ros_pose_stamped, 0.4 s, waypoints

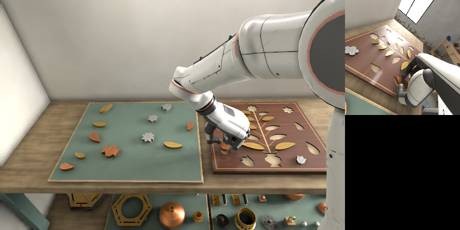R 490 170 42, 1 1 -100, 19 -98 -1, 11, tips 24 43 155, 25 86 157, 9 64 90, -14 60 80, -31 59 72. Base. Camera -35 213 605, 74 19 -65, 22 -97 -4
pose: {position: {x: 0.4900, y: 0.1696, z: 0.0423}, orientation: {x: -0.995, y: -0.096, z: -0.004, w: 0.007}}
gripper: {position: 0.0110}
thumb: {thumb_x: 0.0245, thumb_y: 0.0427, thumb_z: 0.1553}
index: {index_x: 0.0250, index_y: 0.0861, index_z: 0.1567}
middle: {middle_x: 0.0091, middle_y: 0.0638, middle_z: 0.0895}
ring: {ring_x: -0.0144, ring_y: 0.0602, ring_z: 0.0797}
little: {little_x: -0.0311, little_y: 0.0593, little_z: 0.0724}
base: {forward: 0.0000, left: 0.0000, turn_left: 0.000}

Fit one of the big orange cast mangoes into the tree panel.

pose: {position: {x: 0.4940, y: 0.1657, z: 0.0364}, orientation: {x: -0.997, y: -0.074, z: -0.004, w: 0.006}}
gripper: {position: 0.0000}
thumb: {thumb_x: 0.0256, thumb_y: 0.0576, thumb_z: 0.1489}
index: {index_x: 0.0271, index_y: 0.0723, index_z: 0.1497}
middle: {middle_x: 0.0092, middle_y: 0.0638, middle_z: 0.0895}
ring: {ring_x: -0.0148, ring_y: 0.0607, ring_z: 0.0795}
little: {little_x: -0.0305, little_y: 0.0593, little_z: 0.0723}
base: {forward: -0.0001, left: 0.0001, turn_left: 0.000}
